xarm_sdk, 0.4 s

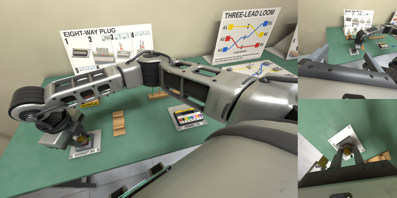R 348 113 49, 0 0 -100, 82 -58 0, 33. L 207 334 387, 72 -47 -51, -58 -81 -8, 110. Base. Head -29 50. Camera 107 -37 444, 56 -31 -77, -48 -88 0
right.set_servo_cartesian([347.6, 113.0, 49.0, -179.8, 0.2, 54.8])
right.set_gripper_position(251)
left.set_servo_cartesian([207.0, 334.2, 386.6, -171.3, -59.1, -43.2])
left.set_gripper_position(850)
base.move(0.0, 0.0, 0.0)
head.move(-28.7, 50.5)

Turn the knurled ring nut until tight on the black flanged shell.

right.set_servo_cartesian([346.8, 113.4, 49.0, -179.9, 0.3, 38.5])
right.set_gripper_position(367)
left.set_servo_cartesian([206.9, 334.2, 386.7, -171.3, -59.1, -43.2])
base.move(-0.1, 0.0, 0.0)
head.move(-28.6, 50.4)
